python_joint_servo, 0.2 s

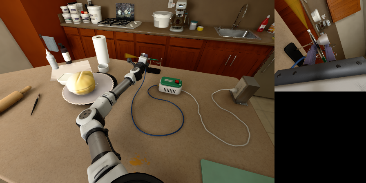R joints -38 73 80 76 4 -18 26, 1059 -61 1083, 95 -30 0, -6 -19 98, 25. Torso joints 680. Base. Head 0 42. Camera 254 0 1478, 74 0 -67, 0 -100 0
arm.servo_j([-0.669, 1.281, 1.403, 1.326, 0.074, -0.321, 0.462])
arm.gripper.move(0.025)
torso.move(0.680)
base.move(0.000, 0.000, 0.000)
head.move(0.000, 0.732)

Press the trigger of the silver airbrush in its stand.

arm.servo_j([-0.505, 1.304, 1.360, 1.077, 0.102, -0.218, 0.461])
arm.gripper.move(0.021)
